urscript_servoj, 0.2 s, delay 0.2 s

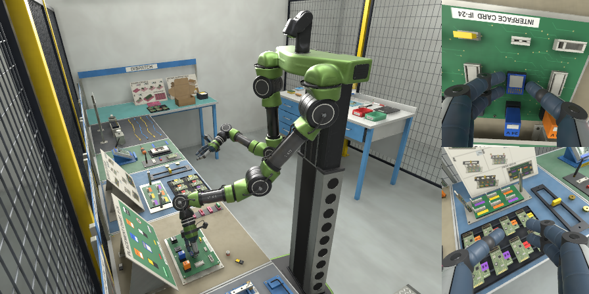R joints 55 -14 119 64 -95 39, 439 -429 1073, 80 -18 -57, -23 -97 0, 30, tips 0 -24 145, 12 23 146, -12 23 146. L joints -15 30 51 -37 -99 -65, 605 153 905, 0 2 -100, -18 98 2, 28, tips 0 23 146, 12 -22 147, -12 -22 147. Torso joints 780. Base. Camera 701 1094 1866, -23 -87 -43, -96 28 -5
servoj([0.9660, -0.2451, 2.0796, 1.1238, -1.6546, 0.6760]) # right
rq_move(195) # right
set_thumb([0.000, -0.024, 0.145]) # right
set_index([0.012, 0.023, 0.146]) # right
set_middle([-0.012, 0.023, 0.146]) # right
servoj([-0.2550, 0.5284, 0.8919, -0.6447, -1.7307, -1.1385]) # left
rq_move(198) # left
set_thumb([0.000, 0.023, 0.146]) # left
set_index([0.012, -0.022, 0.147]) # left
set_middle([-0.012, -0.022, 0.147]) # left
set_torso([0.780])
set_base([0.000, 0.000, 0.0000])

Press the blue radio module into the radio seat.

rq_move(194) # right
set_thumb([0.000, -0.024, 0.146]) # right
set_index([0.012, 0.023, 0.147]) # right
set_middle([-0.012, 0.023, 0.147]) # right
servoj([-0.2569, 0.5197, 0.9377, -0.6481, -1.7613, -1.1595]) # left
rq_move(197) # left
set_base([0.000, 0.000, 0.0001])
